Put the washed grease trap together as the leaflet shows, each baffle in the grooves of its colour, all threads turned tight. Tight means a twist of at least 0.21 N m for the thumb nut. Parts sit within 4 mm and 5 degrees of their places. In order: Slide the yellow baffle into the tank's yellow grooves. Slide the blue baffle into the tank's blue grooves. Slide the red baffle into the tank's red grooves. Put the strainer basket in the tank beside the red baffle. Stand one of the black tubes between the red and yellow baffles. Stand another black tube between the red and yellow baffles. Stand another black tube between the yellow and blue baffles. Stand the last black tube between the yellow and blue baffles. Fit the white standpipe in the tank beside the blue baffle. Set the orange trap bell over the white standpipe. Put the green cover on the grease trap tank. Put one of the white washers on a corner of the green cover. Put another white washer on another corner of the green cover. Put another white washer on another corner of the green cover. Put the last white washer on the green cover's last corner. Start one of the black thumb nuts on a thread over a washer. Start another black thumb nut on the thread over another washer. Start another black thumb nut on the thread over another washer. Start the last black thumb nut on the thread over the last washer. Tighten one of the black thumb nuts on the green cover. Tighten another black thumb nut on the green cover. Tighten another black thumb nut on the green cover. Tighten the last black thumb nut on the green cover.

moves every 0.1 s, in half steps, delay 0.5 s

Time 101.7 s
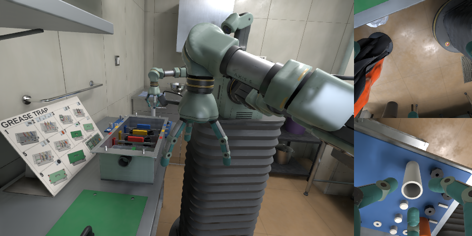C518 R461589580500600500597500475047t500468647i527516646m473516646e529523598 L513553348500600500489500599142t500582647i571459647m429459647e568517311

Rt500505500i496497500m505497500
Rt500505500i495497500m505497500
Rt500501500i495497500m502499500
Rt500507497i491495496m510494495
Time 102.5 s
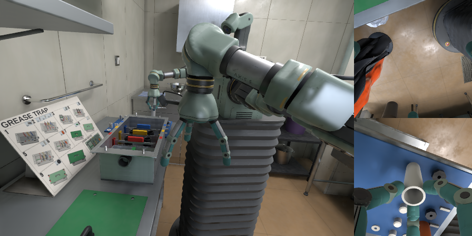C518 R461593580500600500597500475029t500478647i520512647m481511648e529524597 L513553348500600500489500599142t500582647i571459647m429459647e568517311

R501448490500502500500t500531480
R501436474
R500424454500506500500m537478468
R499416427500508500500
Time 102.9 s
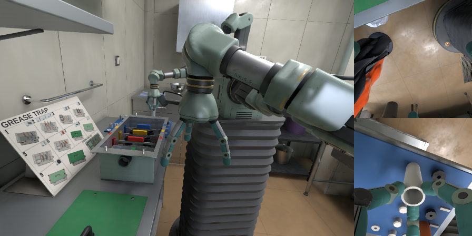C518 R461593580500600500597500475024t500480646i518510646m483510646e529524597 L513553348500600500489500599142t500582647i571459647m429459647e568518311

R500412405498512500500
R502418385498514500500e450472480
R504424373498514500500e441470475
R504434368496516500500e435466470
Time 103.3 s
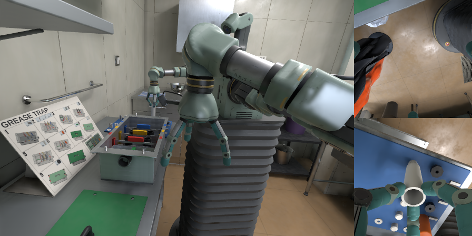C518 R461586579500600500597500474024t500481646i518510646m483510646e529523597 L513553348500600500489500599142t500582647i571459647m429459647e568517311

R505442364496518500500e426472463
R505448362496518498500e424474460
R505452360496518498500
R505454360496518500500
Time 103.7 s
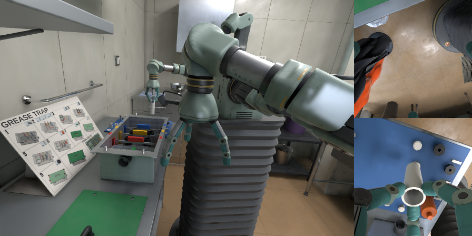C518 R460574567500600499595500469024t500481646i518511646m483510646e525520596 L513553348500600500489500599142t500582647i571459647m429459647e568517311

R507456360496518500500
R508458358496518500500
R508460358496516500500
R508462358496514500500
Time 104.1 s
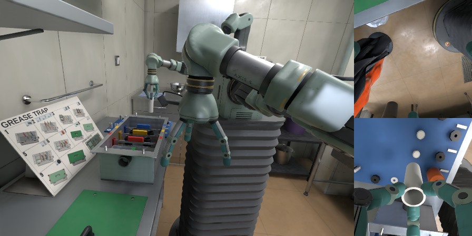C518 R460564546500600498592499461024t500481646i518511646m483510646e515516591 L513553348500600500489500599142t500582647i571459647m429459647e568518311

R508466358496512500500
R507474362498510500500
R506482370
R505492394
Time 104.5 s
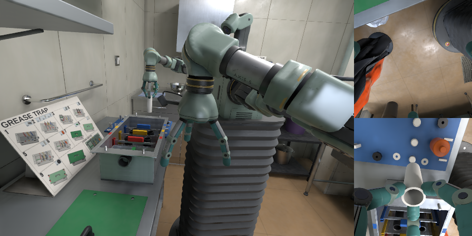C518 R461558524500600496588498453024t500481646i518511646m483510646e501512583 L513553348500600500489500599142t500582647i571459647m429459647e568518311

R506496420
R504500454
hold
R503498494498500500500
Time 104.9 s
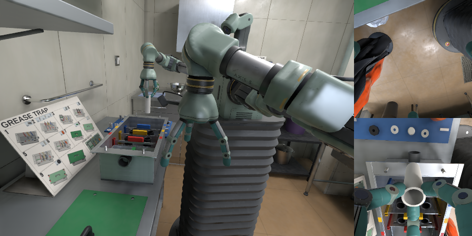C518 R461553503500600495585498447024t500481646i518511646m483510646e487509569 L513553348500600500489500599142t500582647i571459647m429459647e568518311

hold
hold
hold
R502508502
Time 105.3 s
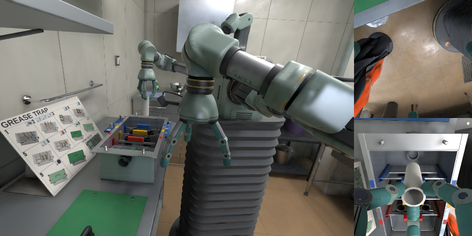C518 R461552488500600495584498446024t500481646i518511646m483510646e479508557 L513553347500600500489500599142t500582647i571459647m429459647e568518311

R500520504498500500500
R499542506
R499562506
R501584504
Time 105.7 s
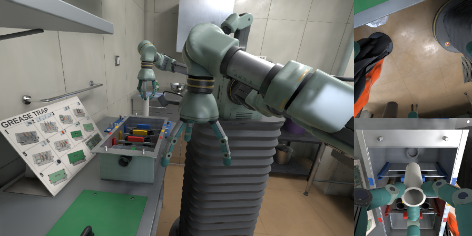C518 R461552487500600495584497445024t500481646i518511646m483510646e479508556 L513553348500600500489500599142t500582647i571459647m429459647e568518311

R501600504
R504610502
R504612502
R504604502
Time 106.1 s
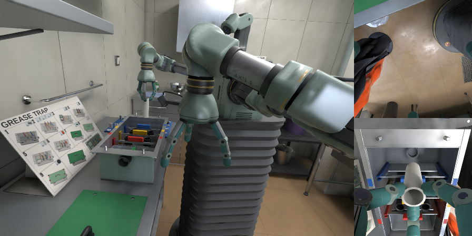C518 R461555487500600494584497445024t500481646i518511646m483510646e478510557 L513553347500600500489500599142t500582647i571459647m429459647e568518311

R504592502
R502576502i464478469m537477468
R502562502
R502550502
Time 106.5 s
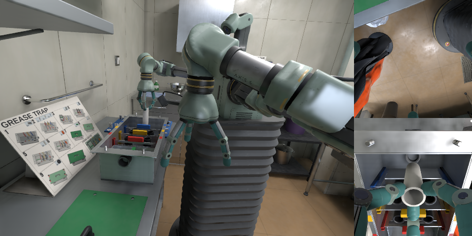C518 R461569487500600494584496445024t500481646i518511646m483510646e478519558 L513553347500600500489500599142t500582647i571459647m429459647e568518311

R504542502
R502528502
R502514502
hold
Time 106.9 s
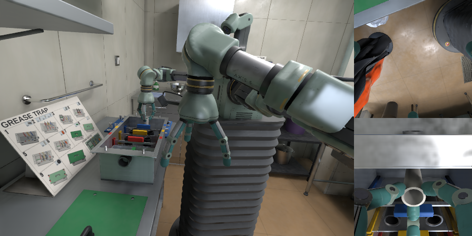C518 R461584487500600494584496446024t500481646i518510646m483510646e479529559 L513553347500600500489500599142t500582647i571459647m429459647e568518311

hold
hold
Rt500524487i470483479m530481479
R502492502t500509497i489493495m511493495
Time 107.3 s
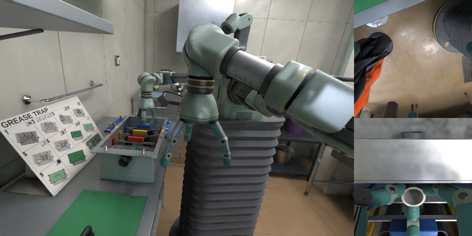C518 R461591487500600494584497445024t500481646i518510646m483510646e479533559 L513553347500600500489500599142t500582647i571459647m429459647e568518311

R502480502t500499500i501500500m499500500
R502462502t500498500i502501500m499501500
R505444507t500497499i502501499m498501499
R508430515t500497499i503502499m497502499
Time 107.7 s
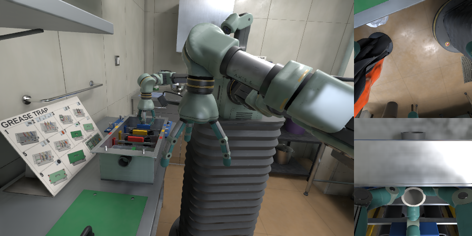C518 R461592487500600494584497445024t500481646i518510646m483510646e479534559 L513553347500600500489500599142t500582647i571459647m429459647e568518311

R512428530t500495500i504502500m495503500
R519432545i503502501
R524446565m498501501
R532460585
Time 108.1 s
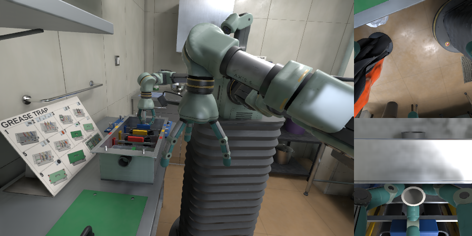C518 R461590487500600494584497446029t500478646i520511647m481511647e479533559 L513553347500600500489500599142t500582647i571459647m429459647e568518311

R535478605
R540494620502500498500
R541514628506500501500
R543532628508500501500
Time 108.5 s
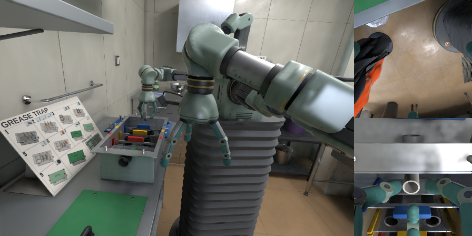C518 R462580490500600494584497445038t500473646i523513646m477514646e481526562 L513553347500600500489500599142t500582647i571459647m429459647e568518311

R546552621508502501500
R549566611508502499500
R552574597
R550576585506500501500
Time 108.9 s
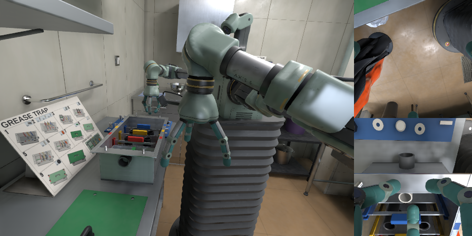C518 R467576504500600494584497445039t500473646i524514647m476514647e490524574 L513553347500600500489500599142t500582647i571459647m429459647e568518311

R543566564
R531552542
R519530523
R511514511
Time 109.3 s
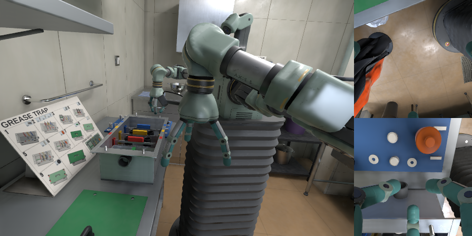C518 R473582523500600497583499445039t500473646i524514647m476514647e506525587 L513553348500600500489500599142t500582647i571459647m429459647e568518311

R505504505
hold
hold
hold
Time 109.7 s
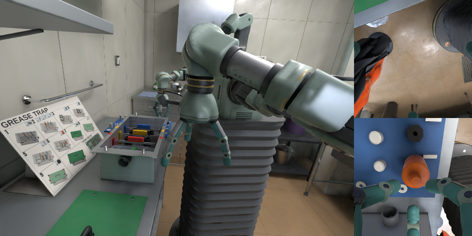C518 R480593534500600500583500445039t500473646i524514647m476514647e518528593 L513553348500600500489500599142t500582647i571459647m429459647e568518311

R500516500t500504501i496497500m505497500
R500532500
R500534498t500505500i495497500m505497499
Rt500506500i495497500m506497500
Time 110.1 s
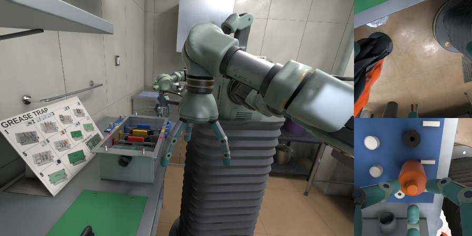C518 R481595535500600500583500445039t500473646i524514647m476514647e520528594 L513553348500600500489500599142t500582647i571459647m429459647e568518311

Rt500506500i495497500m505497500
Rt500505500i495497500m505497500
Rt500506500i495497500m505497500
Rt500506500i495497500m505497500
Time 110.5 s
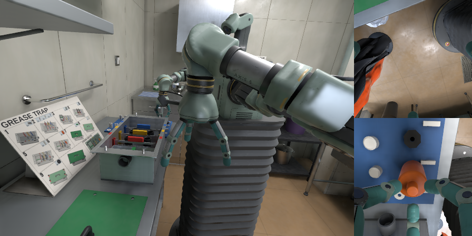C518 R481597535499600500583501445033t500475647i521512647m479512647e519529594 L513553348500600500489500599142t500582647i571459647m429459647e568518311

Rt500506500i495497500m505497500
Rt500502499i498499499m503498499
Rt500508496i490494494m511493494
Rt500514492i482490488m518489487
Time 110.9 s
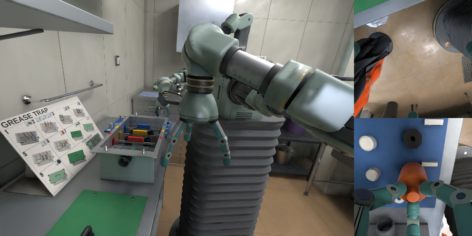C518 R481600535500600500583500445020t500482647i516509647m485509647e519530593 L513553348500600500489500599142t500582647i571459647m429459647e568518311

Rt500518490i478487485m522487484
R502496502
R502484502
R500470500i479488486
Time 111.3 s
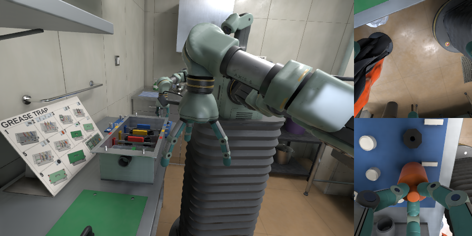C518 R481600535499600500583501445014t500485648i513508648m488508648e519530593 L513553348500600500489500599142t500582647i571459647m429459647e568518311

R496452498e492480497
R491432493
R484408484
R477388473500500498500
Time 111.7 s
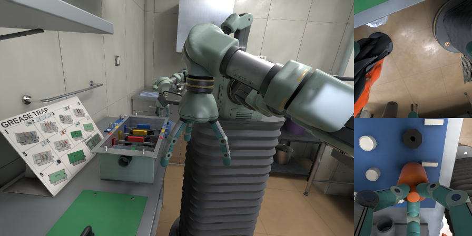C518 R481600535500600500583500445011t500487647i512507646m489507647e519530593 L513553348500600500489500599142t500582647i571459647m429459647e568518311

R473378458
R471374444
R469382428
R469392411
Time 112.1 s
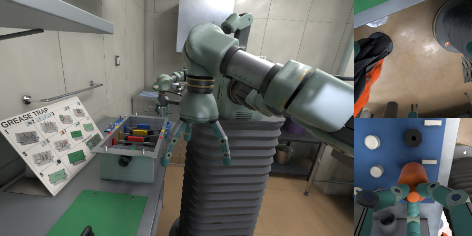C518 R480595535499600500583501445011t500487647i512507646m489507647e519528593 L513553348500600500489500599142t500582647i571459647m429459647e568518311

R469410395e397452421
R466428383
R465448373
R464466367
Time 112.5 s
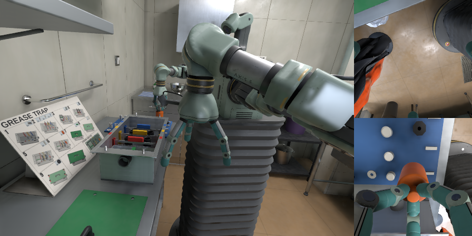C518 R476578530500600500583500445011t500487647i512507646m489507647e512523590 L513553348500600500489500599142t500582647i571459647m429459647e568518311

R464486369
R465500379
R472508402
R479510429
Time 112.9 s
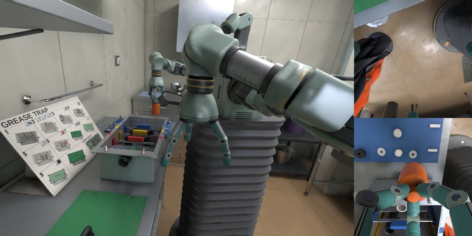C518 R471563515500600500583500445011t500487647i512507646m489507647e497516579 L513553348500600500489500599142t500582647i571459647m429459647e568518311

R487506458
hold
R499500494498498502500
hold
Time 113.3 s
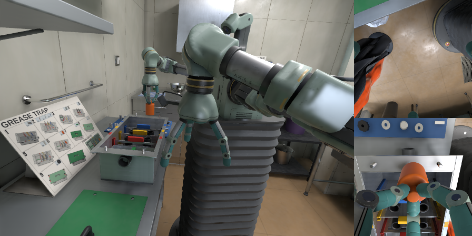C518 R464560495501600501583500445011t500487647i512507646m489507647e481513562 L513553347500600500489500599142t500582647i571459647m429459647e568518311

hold
hold
R502508502502500500500
R503522504
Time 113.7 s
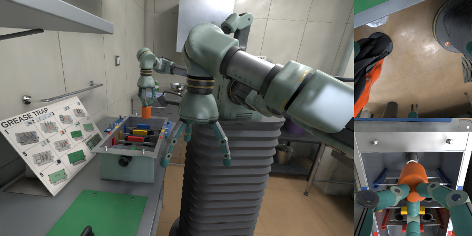C518 R461561486501600501583500445011t500487647i512507646m489507647e476513554 L513553347500600500489500599142t500582647i571459647m429459647e568518311

R503542504504500502500
R503556504
R502562502
R502560502
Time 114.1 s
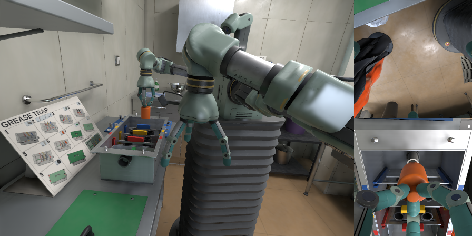C518 R461561486500600500584500445011t500487647i512507646m489507647e476514553 L513553347500600500489500599142t500582647i571459647m429459647e568518311

R502560502
R502560502
R502566502
R502570502
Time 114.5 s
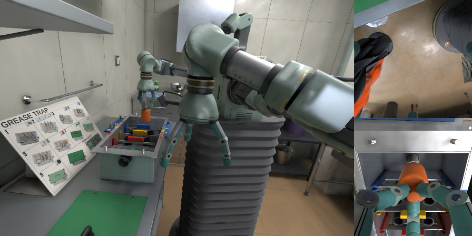C518 R461566486499600501584501445011t500487647i512507646m489507647e476516553 L513553347500600500489500599142t500582647i571459647m429459647e568518311

R504562502
R504550502
R504530502
Ri478489486m520487486
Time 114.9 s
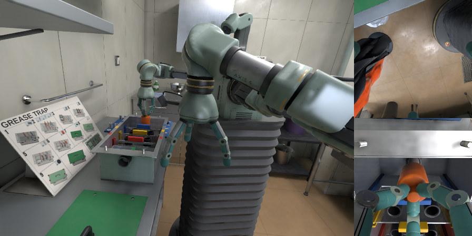C518 R461576486499600502584502445011t500487647i512507646m489507647e475522553 L513553347500600500489500599142t500582647i571459647m429459647e568518311

hold
R502500502
hold
hold
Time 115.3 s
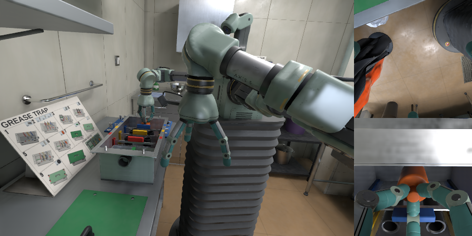C518 R461586486499600502584502445011t500487647i512507646m489507647e476529554 L513553347500600500489500599142t500582647i571459647m429459647e568518311

hold
Rt500513493i483491490m516490490 L496500501500498500500t500496500i496502500m504502500
R502496502t500504498i494497497m506496497 L488506499500496500500t500488500i489506500m511506500
Rt500499500i501500500m499500500 L478512495500492500500t500488500i490506500m510506500
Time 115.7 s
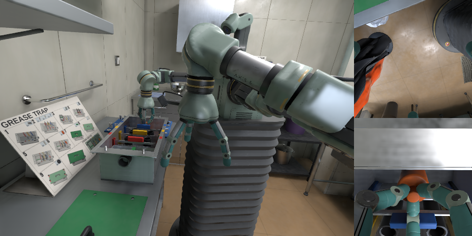C518 R461588486499600502584502445011t500487647i512507646m489507647e476530554 L513553347500600500489500599142t500582647i571459647m429459647e568518311

R502494502t500498500i502501500m498501500 L469520492500490500500t500490500i491506500m509506500
R502480502t500497500i503502500m498502500 L457526491500484500500t500494500i491506500m509506500
R502466502t500496500i503502500m497502500 L447532487500478500500t500495500i490506500m510506500
R503450506t500495500i504503500m495503500 L443536487498474500500t500495500i490505500m510505500
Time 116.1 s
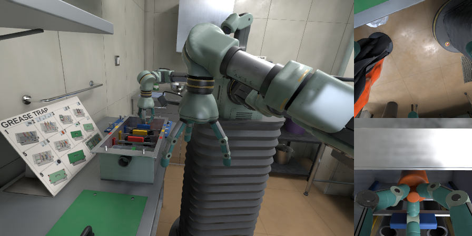C518 R461588486499600502584502445011t500487647i512507646m489507647e476530554 L513553347500600500489500599142t500581647i570460647m430460647e568518311

R504440513t500497500i503502500 L443536487498472502500t500494500i490505500m510505500
R504428533m498501500 L445534487498470502500t500493500i490505500m510505500
R507418555 L447532487500470502500t500492500i490506500m510506500
R508412582498500500500 L449530488500470502500t500491500i490506500m510506500
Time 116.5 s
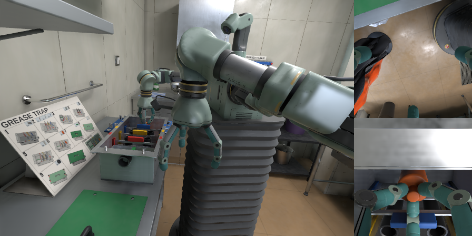C518 R461588486499600502584502445016t500484647i514508647m486508647e476530554 L508556346500600501484499599117t500567647i557467647m443467647e566517311

R510414602 L451528488500470500500t500491500i490506500m510506500
R510422616 L453528490500470500500t500491500i489506500m511506500
R509430624498502498500 L455526488498470500500t500490500i489506500m511506500
R509442624 L455526488498470502500t500488500i489507500m511507500
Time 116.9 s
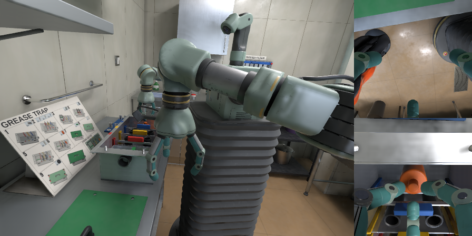C518 R461580487499600502584502445025t500480647i518511647m482511647e476525555 L499562344501600500470500595094t500560647i545474647m455474647e560517311

R507452620 L455524486498468502500t500488500i495503500m505503500
R506464599 L457526487500468502500t500487500i495503500m505503500
R505474575500500500500 L457524487500468502500t500487500
R505484545 L459526487500470500500t500492497i487507495m513507495
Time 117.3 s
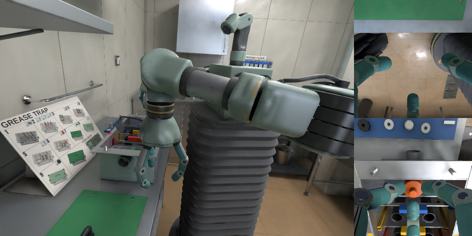C518 R462567500499600501584501445025t500480647i518511647m482510647e484517566 L491567342501600501455500589069t500549647i533481647m467481647e554517312

L459526487500470500500t500497500i499501500m501501500
L459526487500470500500t500499500
R501498504 L459526487500470502500t500499501i505497502m495497502
R502498502 L461528487498470502500
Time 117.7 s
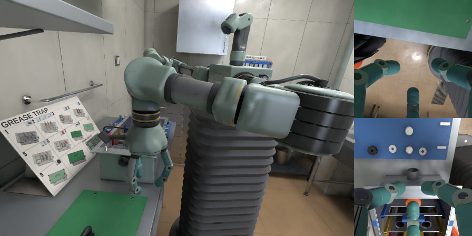C518 R463559518500600500583500445025t500480647i518511647m482510647e497513579 L484571340500600500441500581045t500534647i524486647m476486647e549517313

L461528487498470502500
L463530487498470500500
L461530487500468500500
L461532489500468500500
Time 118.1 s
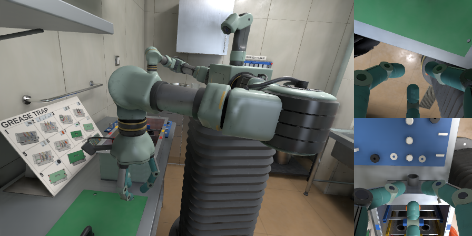C518 R464557524500600500583500445025t500480647i518511647m482510647e501512582 L478576338501600500429500570032t500527646i520489646m480489646e544518314

L461532489500468502500
L461534489500470502500
L461536487500470502500
L459538487500470500500
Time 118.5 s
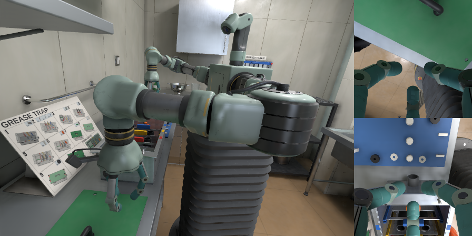C518 R463557524500600500583500445025t500480647i518511647m482510647e501512582 L471580335500600500419501558035t500525646i522487647m478487647e539520315

L457540487500470500500
L455544486498470500500
L453546486498470502500
L453550486498470502500
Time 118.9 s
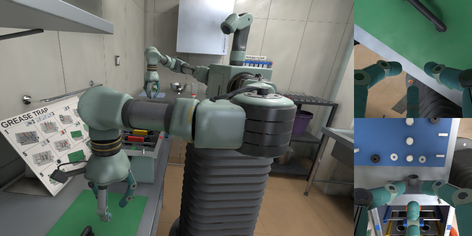C518 R463557524500600500583500445025t500480647i518511647m482510647e501512582 L465586334501600500410500544035t500525646i522487647m478487647e534522317

L453548486500474502500
L459546489500478500500
L467540490500482500500
L477530493
